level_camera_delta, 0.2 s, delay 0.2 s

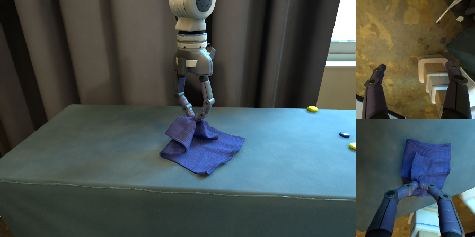R 26 240 517, 0 100 0, 79 0 -62, 0, tips 0 -2 145, 0 14 146. L -845 97 195, 0 100 0, 78 0 63, 126, tips 0 75 146, 0 -74 147. Camera 320, -1 44 90, 100 3 0

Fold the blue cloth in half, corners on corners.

R524542487500500500499t500530478i500456469 L500500500
